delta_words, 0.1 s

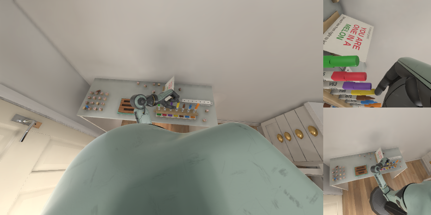R 90 608 348, 72 65 -22, 41 -15 90, 14, tips 19 34 148, 19 84 151, 8 52 89, -13 49 79. Base. Head -33 62. Camera 776, 0 88 47, 100 0 0

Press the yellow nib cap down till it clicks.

R right 2 down 12 tipnear 2 tipleft 1 close 14t500500500i502490499m500500500r500500500 B500500500
